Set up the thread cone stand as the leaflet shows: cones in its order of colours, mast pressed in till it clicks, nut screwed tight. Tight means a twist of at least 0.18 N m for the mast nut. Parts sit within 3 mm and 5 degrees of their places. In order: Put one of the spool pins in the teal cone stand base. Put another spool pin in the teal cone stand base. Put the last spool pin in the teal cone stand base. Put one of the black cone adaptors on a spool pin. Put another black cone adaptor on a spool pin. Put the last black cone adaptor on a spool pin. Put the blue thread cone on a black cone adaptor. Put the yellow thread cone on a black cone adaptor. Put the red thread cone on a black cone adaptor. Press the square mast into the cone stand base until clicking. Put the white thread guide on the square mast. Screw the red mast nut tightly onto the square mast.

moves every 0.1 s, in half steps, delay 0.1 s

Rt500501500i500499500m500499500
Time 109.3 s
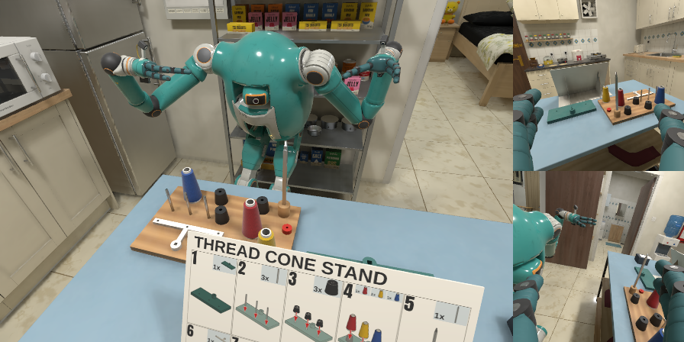C537 R431567478597509478481475405126t500425646i512574647m488574647e378621537 L583571463444507417418514556126t500575645i512426647m488426647e608640527

R492502497502504501500t500509500i500491500m500491500
R482504491506510502500t500512500i500488500m500488500
R468506485511518506500t500511500i500489500m500489500
R458510479514526508500t500508499i500490499m500490499
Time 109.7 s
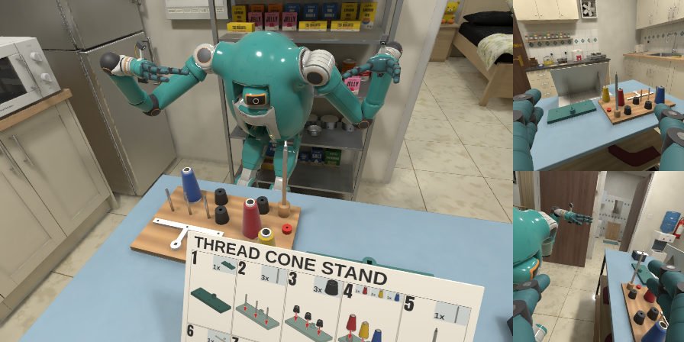C537 R429568477596511474477478405111t500435646i512563647m488563647e377620538 L583571462444507417418514556126t500575645i512426647m488426647e608640527

R452512477515528507500t500506500i500489500m500489500
R449514477515530507500t500506500i500489500m500489500
R447512476517530508500t500506500i500488500m500488500
R447510476517530508500t500507500i500489500m500489500
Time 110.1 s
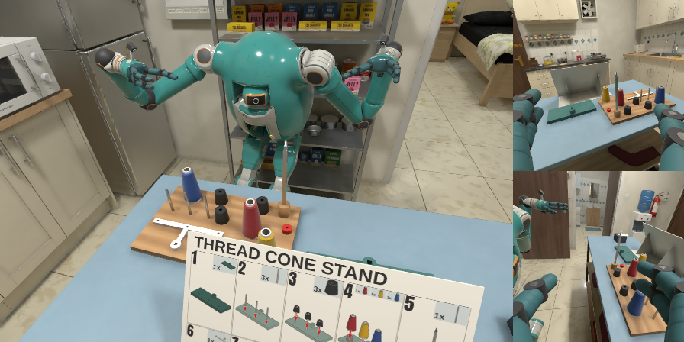C537 R418571471587521456458486410091t500443646i512551647m488551647e372616545 L583571463444507417418514556126t500575645i512426647m488426647e608640527

R450512476517530508500t500508500i500489500m500489500
R452512477515530510500t500508500i500488500m500488500
R449512477515530510500t500509500i500488500m500488500
R449512477517530508500t500509500i500488500m500488500
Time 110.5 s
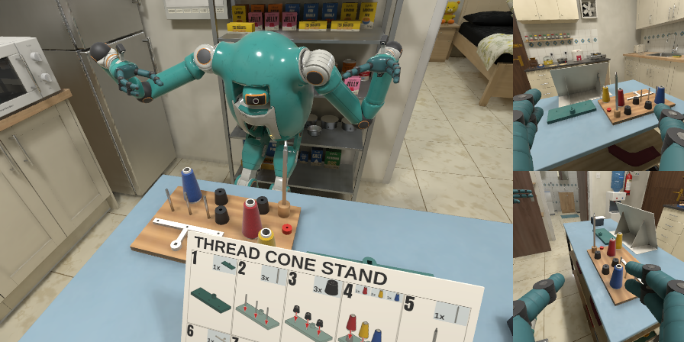C537 R405574465572534439437494422065t500453646i512535647m488535647e367608552 L583571463444507417418514556126t500575645i512426647m488426647e608640527

R450510476517530508500t500509500i500494500m500494500
R450510476514530508500t500511500i500494500m500494500
R452510477514528508500t500512500i500495500m500496500
R453510478517528508500t500512500i500496500m500496500
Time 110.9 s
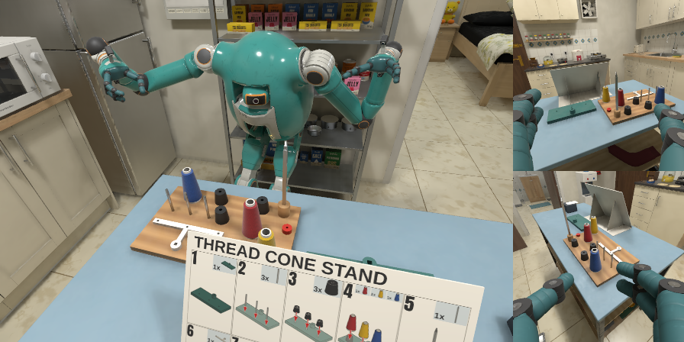C537 R394577460556545430422499437044t500466646i512527647m488527647e364601556 L583571463444507417418514556126t500575645i512426647m488426647e608640527

R459508480513524506500t500507498i500493498m500493498
R468506485509518505500t500504500i500499500m500499500
R482504491506512505500i500501500
R492500497
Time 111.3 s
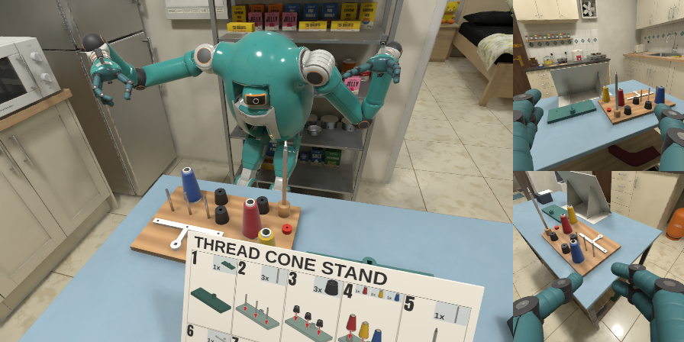C537 R387578456544552427415500448033t500473645i512523646m488523646e363596556 L583571462444507417418514556126t500575645i512426647m488426647e608640527

Rm500501500
hold
hold
R502490501 L502492501
R500472503497500500500e503478502 L500476503499500502500e501482498
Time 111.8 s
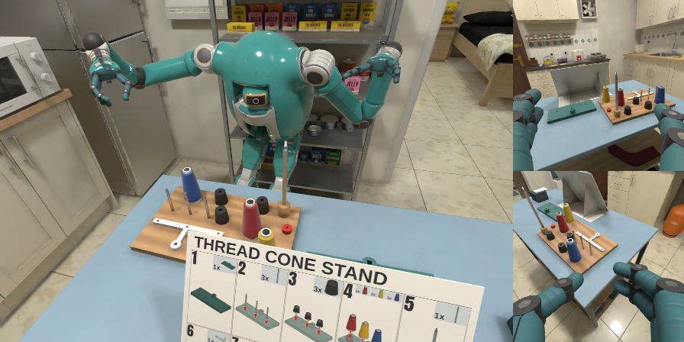C537 R386578456543553427414500449034t500474646i512525647m488525647e363595556 L583571463444507417418514556126t500575645i512426647m488426647e608640527

R500454503e507458508 L502462504497500500500e495470496
R502454501e509450507 L499460502e489472430
R501480498e509468505 L497472498e477478333
R498502493503500500500 L498488493503500500500e474476324
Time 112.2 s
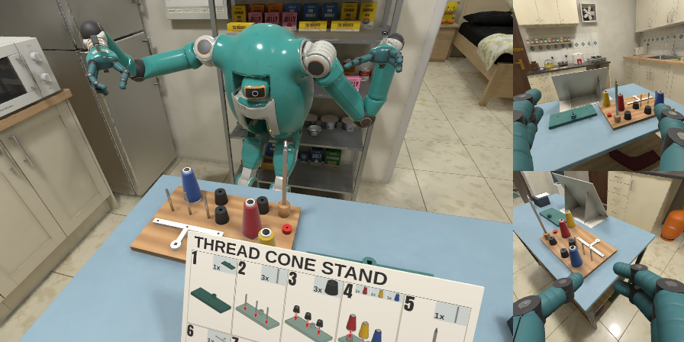C537 R387569457543552426414499449034t500474646i512525647m488525647e364587557 L583563464444506417419515556126t500575645i512426647m488426647e608634521

R497510495 L499500494e488482403
R499506502501500498500 L500502500503500500500e501492473
hold
hold
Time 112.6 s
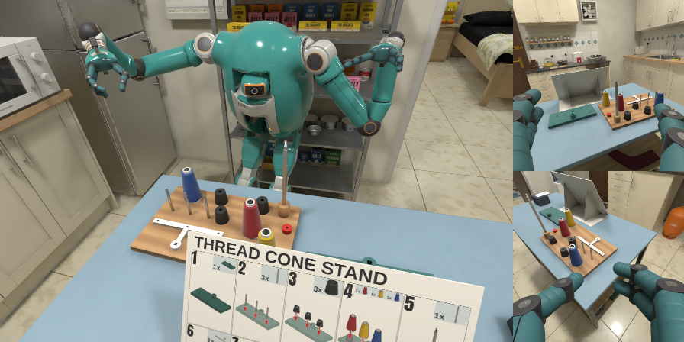C537 R386570456543553427414500449034t500474646i512525647m488525647e365586557 L583563463444507417418514556126t500575645i512426647m488426647e604631497

hold
hold
R500498500 L501496496500504500500
L500494490500506503500
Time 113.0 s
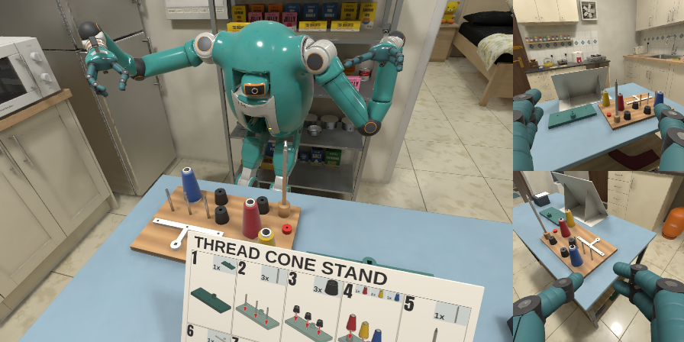C537 R386570456543553427414500449034t500474646i512525647m488525647e365586557 L583563462444507417419514556126t500575645i512426647m488426647e605631497

L501490483499510504500
L500488477499514507500e492494468
L499484469498518509500e491490460
L497482462501520508500e491488457
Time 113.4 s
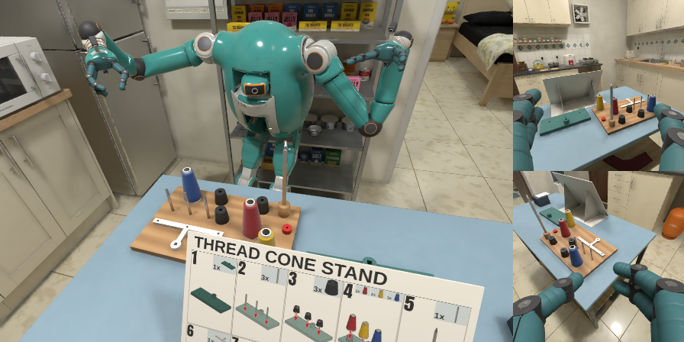C537 R386570456543553427414500449034t500474646i512525647m488525647e365586557 L583560458436504423424511564126t500575645i512426647m488426647e604630493

L496480453501522508500e489484453
L492478445503526510500e488480447
L486476438504528508500e486476443
L479474430505528507500e483470441
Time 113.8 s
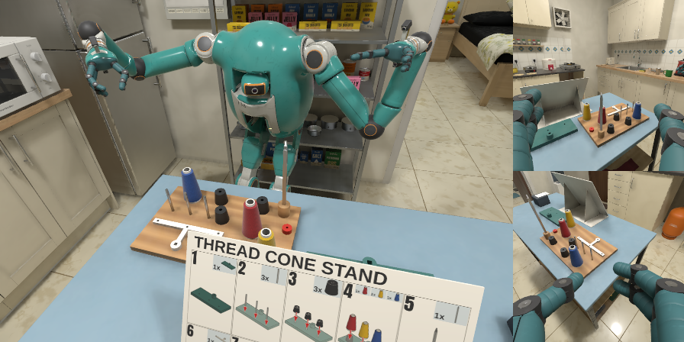C537 R386570456543553427414500449034t500474646i512525647m488525647e365586557 L581556448423501437437505577126t500575645i512426647m488426647e602626483

L471474424507528508500e482466439
L463474417509528505500e480464438
L454474413510528503500e480458438
L447474412511526499500e478452441
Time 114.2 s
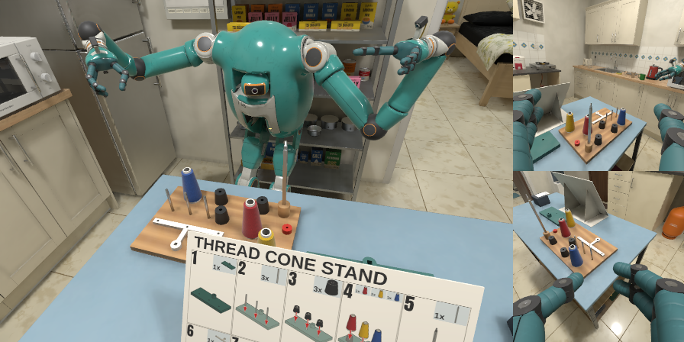C537 R386570456543553427414500449034t500474646i512525647m488525647e365586557 L574550431410500456456498590126t500575645i512426647m488426647e598619469

L440478411514524496500e478448444
L432480412513522493500e478444447
L428486414516520490500e479444450
L428490417517516488500e479440453
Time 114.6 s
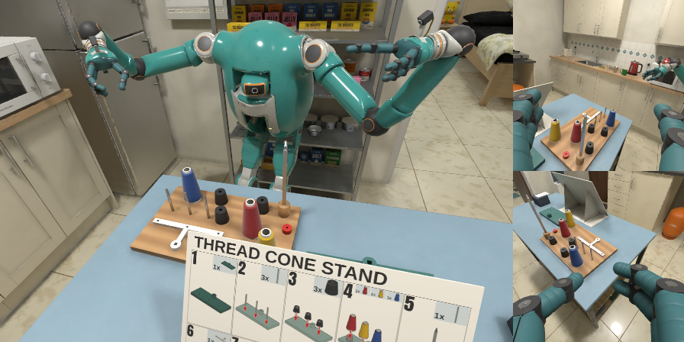C537 R386570456543553427414500449034t500474646i512525647m488525647e365586557 L558545410403509476475488596126t500575645i512426647m488426647e592604454

L430496421517512485500
L436500426516508482500
L442506431515506481500
L451512436515502481500
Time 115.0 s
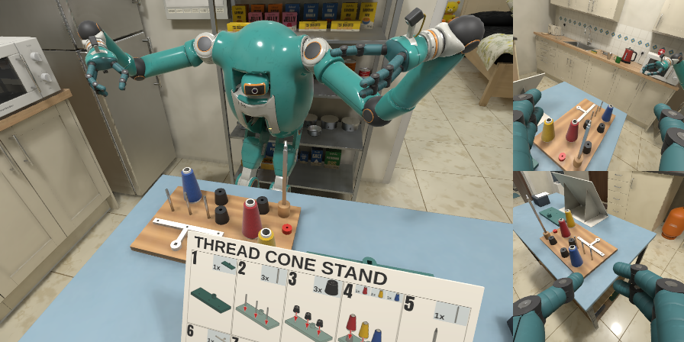C537 R386570456543553427414500449034t500474646i512525647m488525647e365586557 L544545394404524487482479596126t500575645i512426647m488426647e588590446

L460516440516498480500
L472518445515496478500e492446488
L483520451513494480500e497448490
L494520457511492483500e498454493
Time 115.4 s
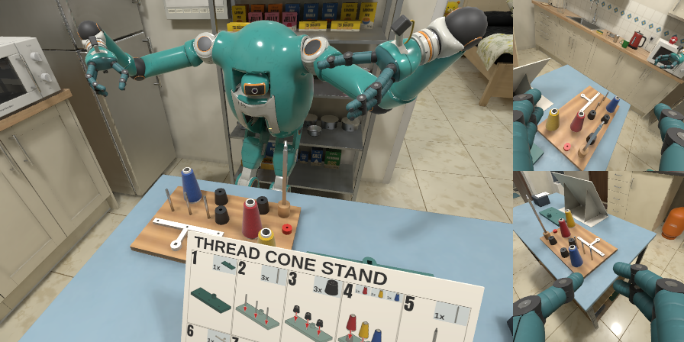C537 R386570456543553427414500449034t500474646i512525647m488525647e365586557 L537549383408538489478472593126t500575645i512426647m488426647e586581442

L501520460511490483500e497460495
L509516466508490483500e498460496
L512520472508490486500e500470497
L514512476506492489500e500470500
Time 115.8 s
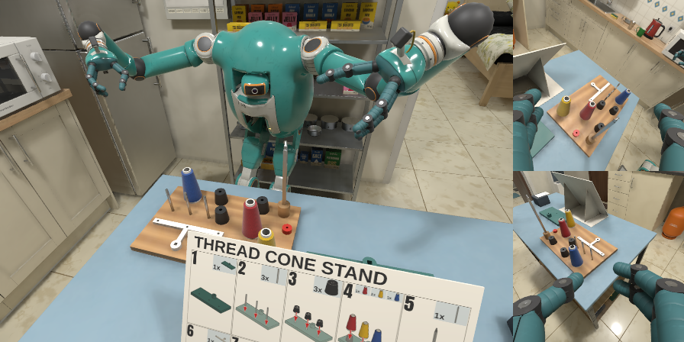C537 R386570456543553427414500449034t500474646i512525647m488525647e365586557 L538553375414550487468468589126t500575645i512426647m488426647e585571441

L516514480506492489500
L514510486505492491500
L510506490502494494500
L508502493
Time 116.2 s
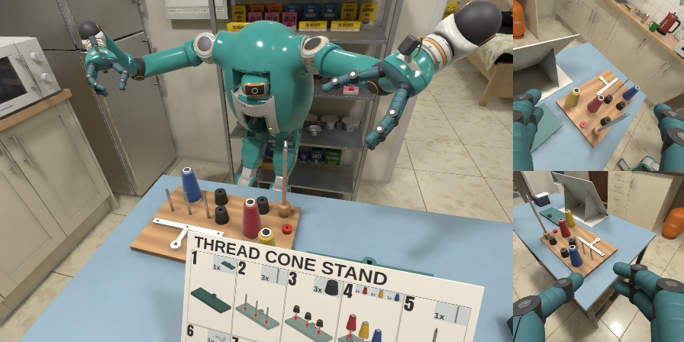C537 R386570456543553427414500449034t500474646i512525647m488525647e365586557 L541556371419556485461467586126t500575645i512426647m488426647e584566441

hold
L501502498501500498500
hold
hold
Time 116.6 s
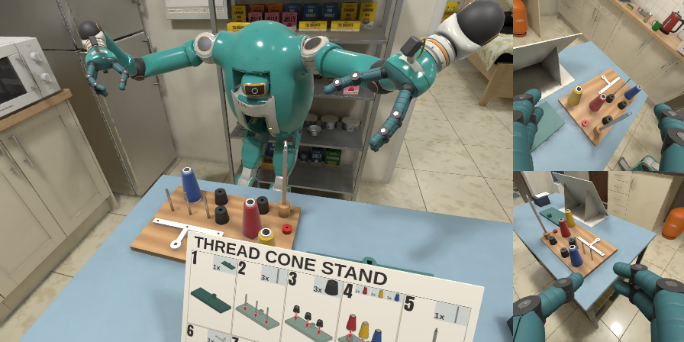C537 R386570456543553427414500449034t500474646i512525647m488525647e365586557 L542556370419557485460467585126t500575645i512426647m488426647e584565441

hold
L497500500
L494500498
L488498496501498498500
L482498493501496496500e499494502
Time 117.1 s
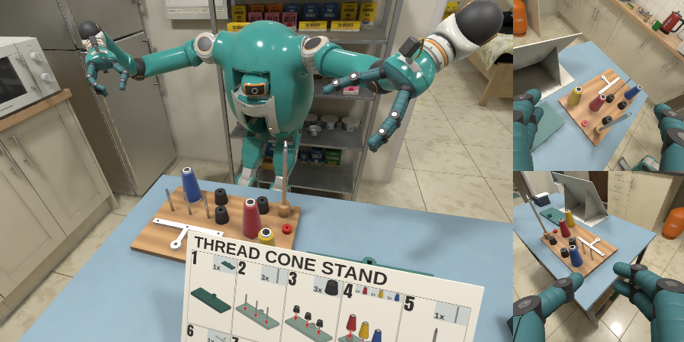C537 R386570456543553427414500449034t500474646i512525647m488525647e365586557 L541556370419557485460466585126t500575645i512426647m488426647e584565441

L475500490501494496500e498492499
L470500486502492494500e491490498
L461498485501492493500e485486493
L455500482501490493500e487486494
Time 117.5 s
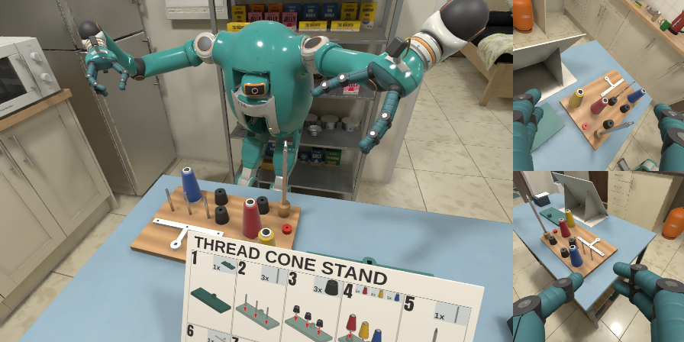C537 R386569456543553427414500449034t500474646i512525647m488525647e365586557 L534556367423561481454468583126t500575645i512426647m488426647e582562440

L452502483502490491500e484486498
L450500483500488490500e482480493
L445502482500486490500e481482495
L442504480497486490500e481480495
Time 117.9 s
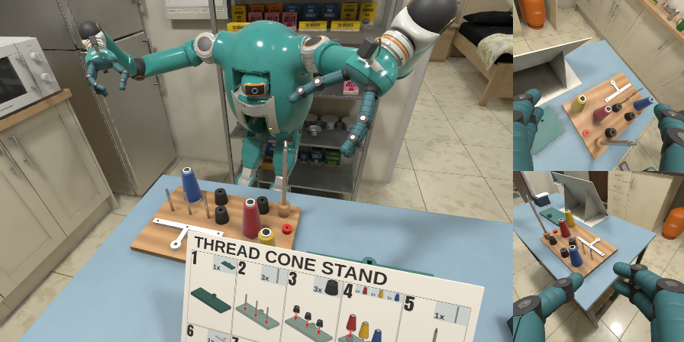C537 R386570456543553427414500449034t500474646i512525647m488525647e365586557 L524557363429566476446470578126t500575645i512426647m488426647e579559439

L442502480497486490500e477474494
L444504481497484490500e477474494
L442504482495484491500e480474497
L445508482495484491500e478476498
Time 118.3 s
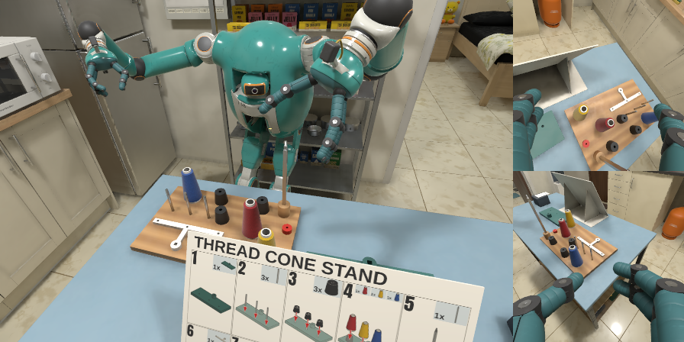C537 R386570456543553427414500449034t500474646i512525647m488525647e365586557 L510558358439571466434477571126t500575645i512426647m488426647e572553438

L450508483493482492500e481474498
L454508484492484491500e482472501
L460508483491484493500e483472502
L465508483491484495500e483470502
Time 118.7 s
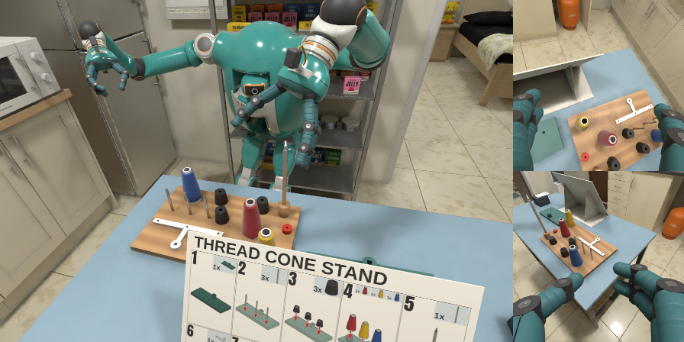C537 R386570456543553427414500449034t500474646i512525647m488525647e365586557 L501560355447573457425484565126t500575645i512426647m488426647e569548438

L470510484491484495500e485474503
L475508483489486494500e487472507
L481510485489486494500e488472506
L488504486490486497500e492474507
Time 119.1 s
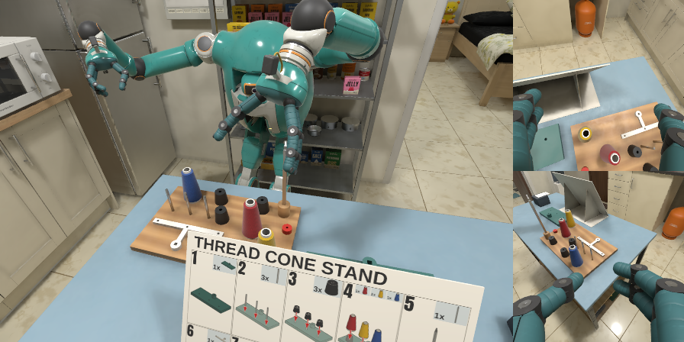C537 R386569456543553427414500449034t500474646i512525647m488525647e365586557 L495562350457571445417492555126t500575645i512426647m488426647e565540439

L494510485491488498500e492480504
L497502485491490498500e492474507
L500504487491490498500e492474507
L502504488493490499500e493480505
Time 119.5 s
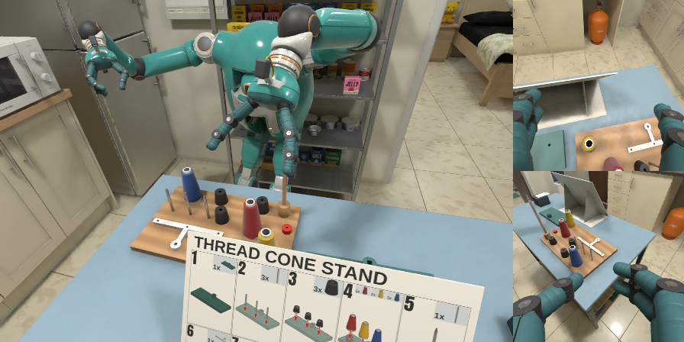C537 R386570456543553427414500449034t500474646i512525647m488525647e365586557 L494564347463568437412497548126t500575645i512426647m488426647e563536441

Re500498500 L504500488493492499500e495482506
L506506489494494498500e497486508
L506502492496496499500e499488507
L505494494496496502500e498488503
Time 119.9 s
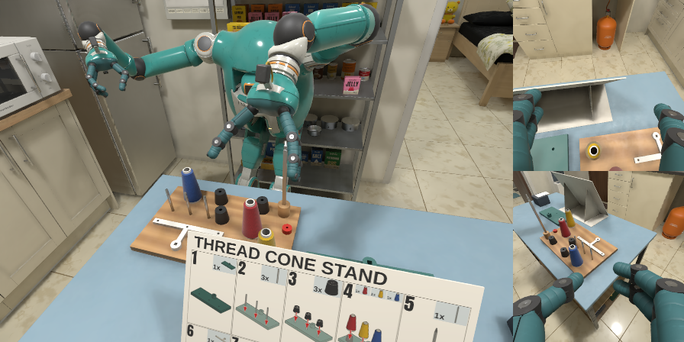C537 R386570456543553427414500449034t500474646i512525647m488525647e365586557 L495564344466565432410499544126t500575645i512426647m488426647e562532442

L507498495497496500500e499494502
Le498492503
hold
hold
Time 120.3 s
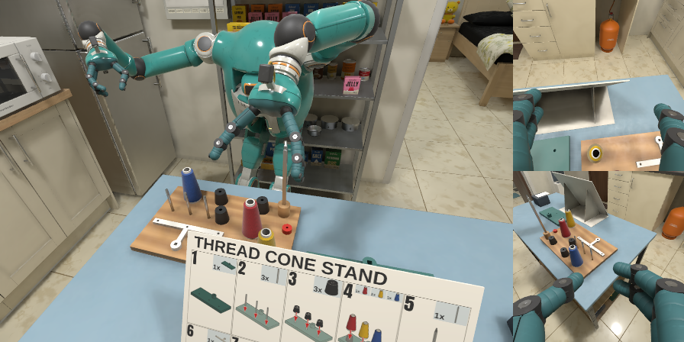C537 R386570456543553427414500449034t500474646i512525647m488525647e365586557 L496564344468565431409500542126t500575645i512426647m488426647e562531442

hold
L501500498
hold
B504501502
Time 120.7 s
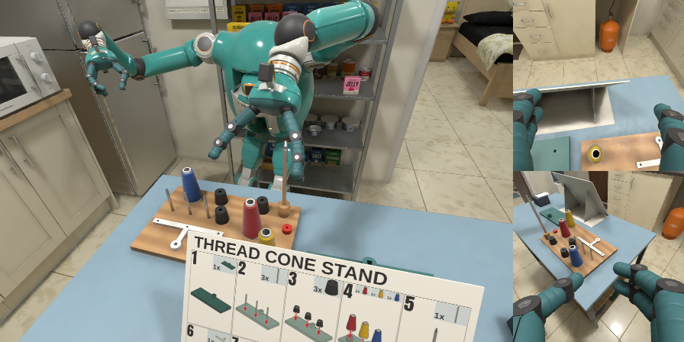C537 R386570456543553427414500449034t500474646i512525647m488525647e365586557 L496564344468565431409500542126t500575645i512426647m488426647e562531442

B514504505
L500502497 B528507510
B541510515
B551513519
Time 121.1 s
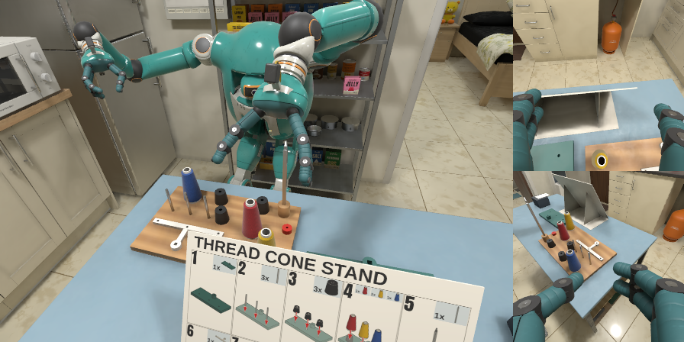C537 R387569443545553428415500447034t500474646i512525647m488525647e363586542 L500563333470564430408500540126t500575645i512426647m488426647e563531433

L499504494500500500500 B557515521
L501500498 B558515522
B556515522
B550513519
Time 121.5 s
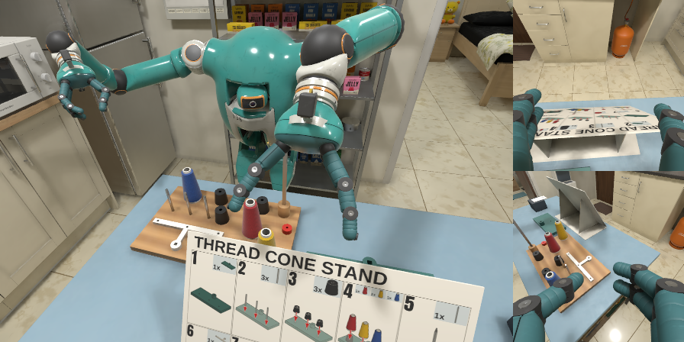C537 R390570413549553431419500442034t500474646i512525647m488525647e360586516 L509564310474564428406500534126t500575645i512426647m488426647e565531417

B541511516
B529508511
B516504506
hold
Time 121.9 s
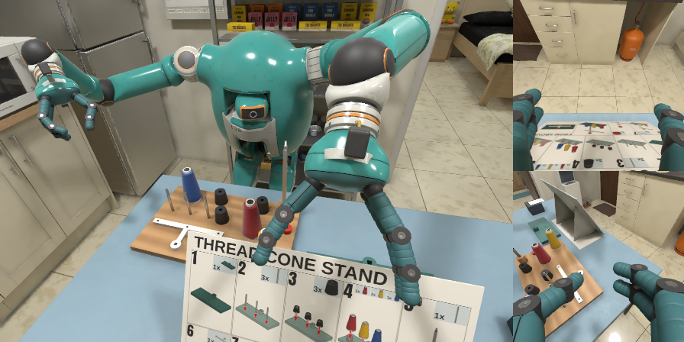C537 R393570390552553433421500438034t500474646i512525647m488525647e359586488 L517564292477565427405500530126t500575645i512426647m488426647e569531400

hold
hold
hold
hold
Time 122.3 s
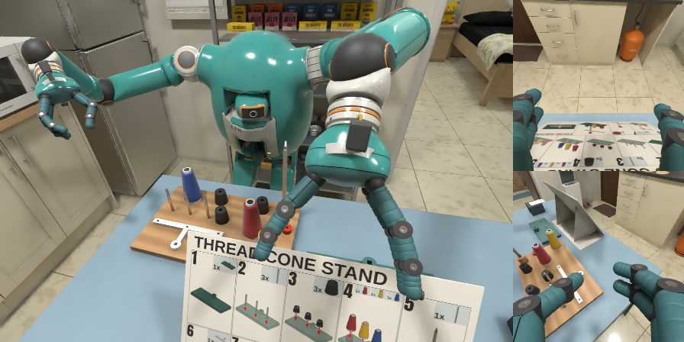C537 R393570392552553433421500438034t500474646i512525647m488525647e359586488 L517563294477564427405500530126t500575645i512426647m488426647e569531400

hold
hold
hold
hold
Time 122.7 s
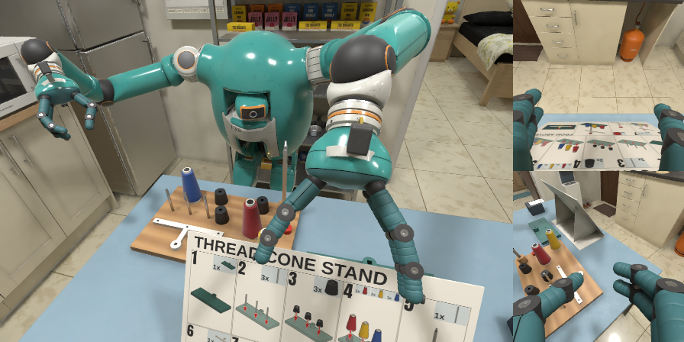C537 R393570391552553433421500438034t500474646i512525647m488525647e359586488 L517564294477564427405500530126t500575645i512426647m488426647e569531400

hold
L489502524501506496500t500492500i500509500m500509500
L476506550503512492500t500488500i500512500m500512500
L467510574506516489500t500489500i500511500m500511500
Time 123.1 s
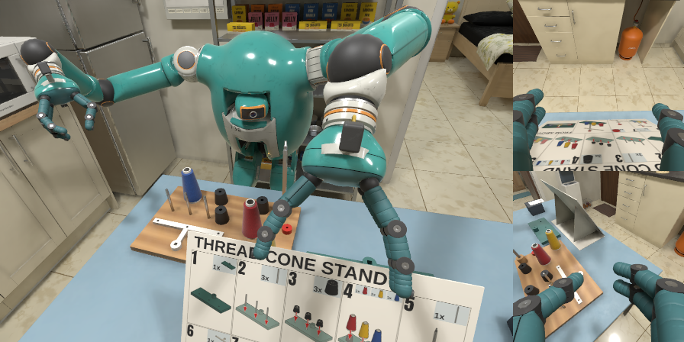C537 R393570391552553433421500438034t500474646i512525647m488525647e359586488 L514564299476566429406502534117t500568646i512434647m488434647e572529402

L463514588507520485500t500491500i500511500m500511500
L461518594508522483500t500493500i500511500m500511500
L461524597508522483500t500494500i500511500m500511500
L460526596508522483500t500494500i500511500m500511500e513480518
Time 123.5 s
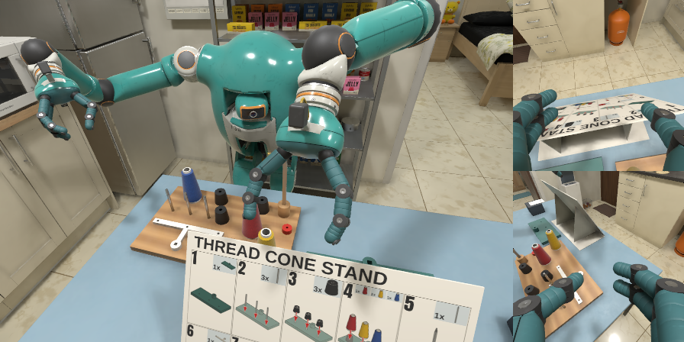C537 R393570391552553433421500438034t500474646i512525647m488525647e359586488 L506568319473572436413511549093t500558646i512447647m488447647e578525406

L460528596508522483500t500494500i500511500m500511500e506480515
L458530594508522483500t500493500i500511500m500511500e500484510
L458534592508522483500t500492500i500511500m500511500e493488505
L455538589508522483500t500491500i500512500m500512500e484490500
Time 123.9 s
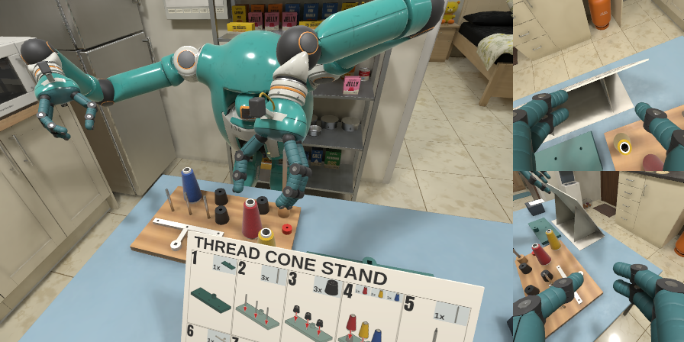C537 R393570391552553433421500438034t500474646i512525647m488525647e359586488 L498574338473577443423518561076t500551646i512458647m488458647e578522409

L453542588510522485500t500491500i500512500m500512500e478490498
L453544585510522485500t500491500i500512500m500512500e471490495
L451546584508524483500t500491500i500513500m500513500e463490491
L449552580508524483500t500489500i500512500m500512500e454494487
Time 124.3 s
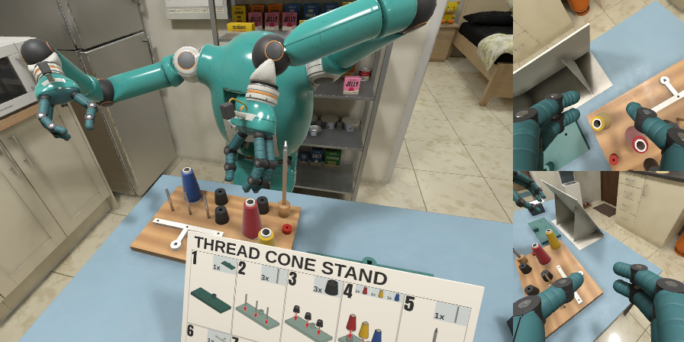C537 R393570391552553433421500438034t500474646i512525647m488525647e359586488 L488583357474584452437523574051t500540646i512472647m488472647e574520409

L449560574508522483500t500488500i500506500m500506500e446498485
L447562570507522485500t500487499i500505499m500505499e437502483
L446562567507522485500t500487499e431504484
L448564566507522485500t500494498i500507498m500507498
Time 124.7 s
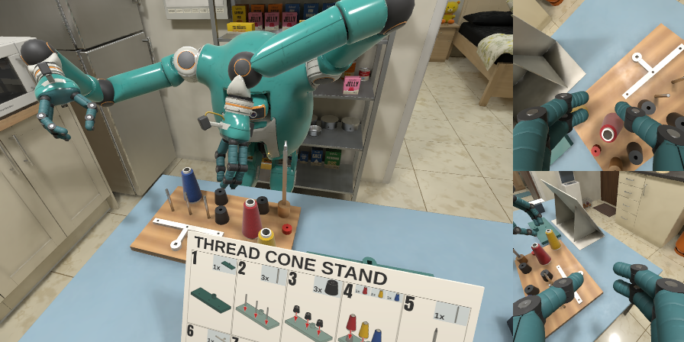C537 R393570391552553433421500438034t500474646i512525647m488525647e359586488 L477596373477589460453526585028t500526646i512481647m488481647e562519405

L449572564508522483500t500497500i500501500m500501500
L447566563508522483500t500496499i500502499m500502499
L450564563507520485500t500487496i500507497m500507497
L462550551506516489500t500499500i500499500m500499500
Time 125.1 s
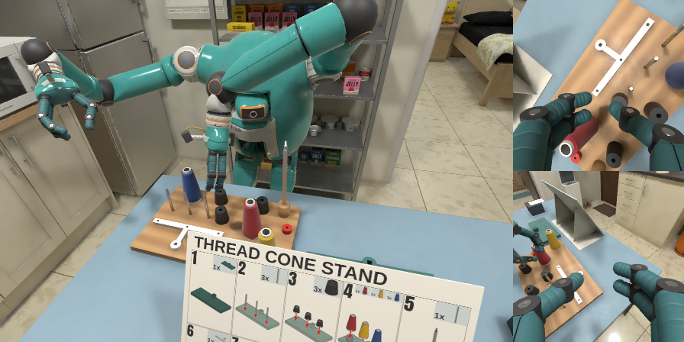C537 R393570391552553433421500439034t500474646i512525647m488525647e359586488 L465613390484594470473525593014t500517644i512486645m488486645e540523402

L475534539503512492500t500495498i500504499m500504499
L488518521502508497500t500505502i500495502m500495502e475504503
L497506508t500503502i500496502m500496502
L500500500500500500500
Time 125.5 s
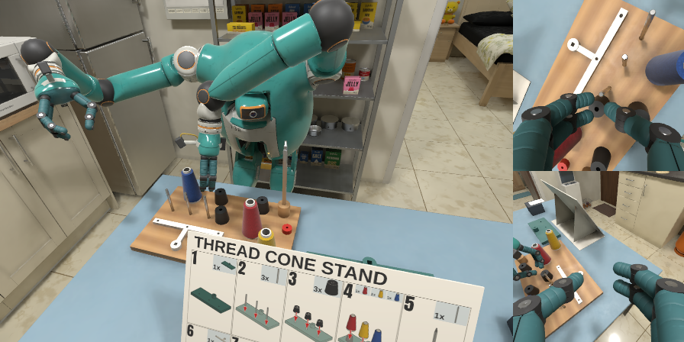C537 R393570391552553433421500438034t500474646i512525647m488525647e359586488 L461618395485595472480524595015t500517644i512485646m488485646e534525402

hold
L498502499
L487512494503500500500
L478526493
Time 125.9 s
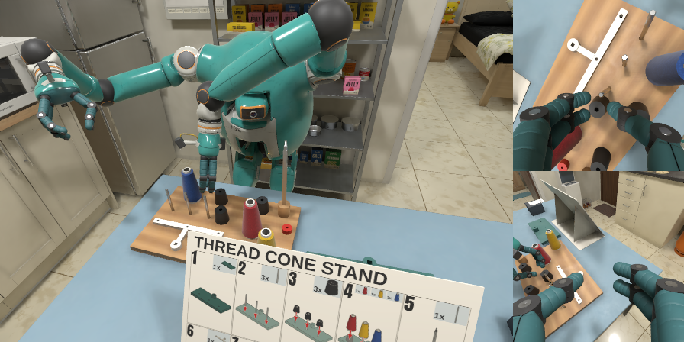C537 R393570391552553433421500438034t500474646i512525647m488525647e359586488 L460619394486595473480524595018t500519645i512483647m488483647e533526401

L481532492
L488532496
L497532498500500500500
L498528499
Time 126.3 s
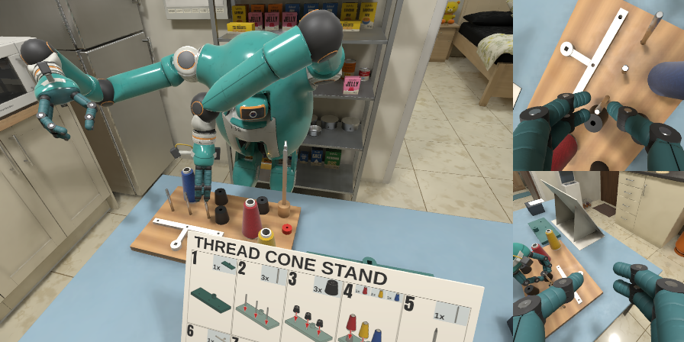C537 R393570391552553433421500439034t500474646i512525647m488525647e359586488 L457626393486595474480523595018t500519645i512483647m488483647e529531400

L500516500
L500506500
hold
Lt500496500i500504500m500504500
Lt500495500i500505500m500505500
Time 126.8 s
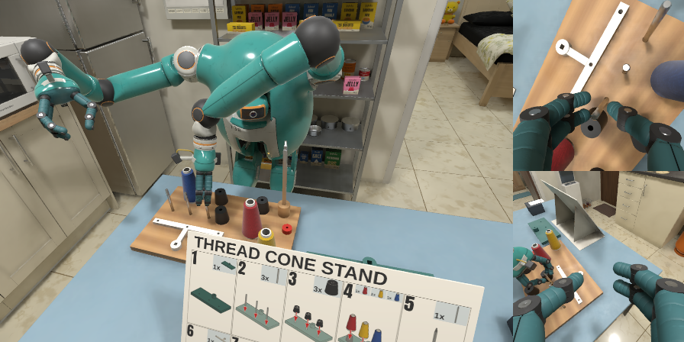C537 R393570391552553433421500438034t500474646i512525647m488525647e359586488 L457628393486595474480523595018t500519645i512483647m488483647e528532399

Lt500495500i500505500m500505500
L500500500t500495500i500505500m500505500
Lt500495500i500505500m500505500
Lt500495500i500505500m500505500
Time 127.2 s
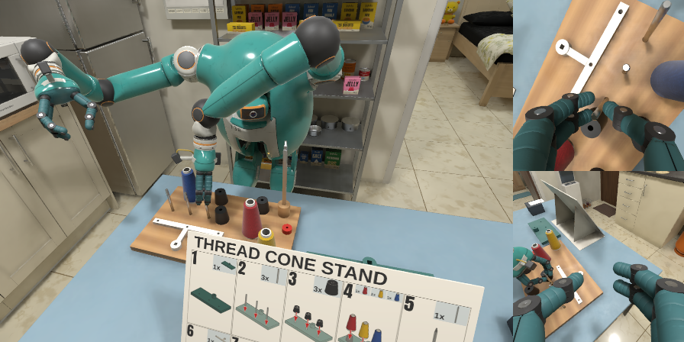C537 R393570391552553433421500438034t500474646i512525647m488525647e359586488 L457628393486595474480523595006t500512646i512489647m488489647e528532399

Lt500495500i500506500m500506500
Lt500498499i500501499m500502499
Lt500496497i500502498m500505497
Lt500493496i500504497m500507496
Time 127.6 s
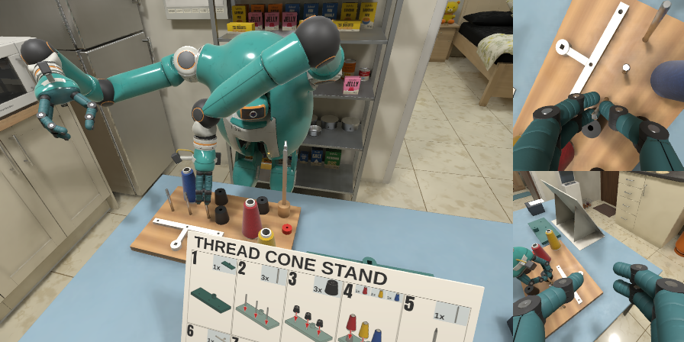C537 R393570391552553433421500438034t500474646i512525647m488525647e359586488 L457628393486595474480523595000t500510646i512494646m488491648e528532399

hold
Lt500493497m500508497
hold
hold
L500480500
